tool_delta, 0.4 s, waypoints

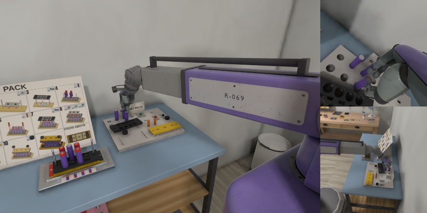R -167 413 852, 0 100 0, -47 0 88, 20, tips 14 30 122, 24 65 123, 7 65 123, -9 32 78, -18 32 70. Base. Camera 1317, 0 42 91, 100 0 0

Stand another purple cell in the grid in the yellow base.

R500500514499500499499t500500500i500500500m500500500r500500499l500500500 B500500500
